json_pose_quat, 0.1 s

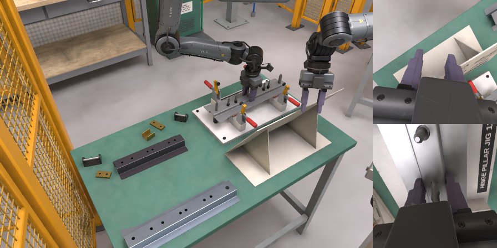R 4 42 86, 0 0 -100, -79 -61 0, 36. L 327 210 302, 39 0 -92, -9 -100 -4, 38. Base. Camera 1145 -101 986, -72 -9 -69, -11 99 -2
{"right": {"position": [0.004, 0.042, 0.086], "rotation": [0.001, -0.897, 0.442, 0.000], "gripper": 0.036}, "left": {"position": [0.327, 0.210, 0.302], "rotation": [0.009, -0.979, 0.049, -0.199], "gripper": 0.038}, "base": [0.000, 0.000, 0.000]}

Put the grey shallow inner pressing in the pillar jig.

{"right": {"position": [0.004, 0.042, 0.087], "rotation": [0.002, -0.897, 0.442, 0.001], "gripper": 0.022}}
